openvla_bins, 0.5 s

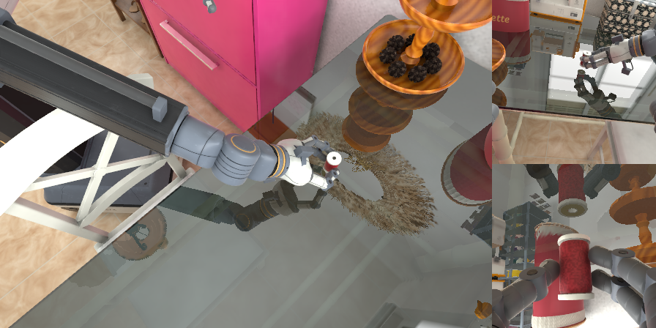R 178 -1 624, 80 3 60, -28 -87 41, 24, tips 0 -20 146, 12 20 146, -12 21 147. L -15 -359 614, 60 80 -2, -76 56 -35, 126, tips 0 75 145, 12 -74 147, -12 -74 147. Camera 625, -6 -41 -91

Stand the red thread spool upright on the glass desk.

128 132 138 128 128 128 18 128 128 128 128 128 128 128 128 128 128 128 128 128 128 128 255 128 128 128 128 128 128 128 128 128
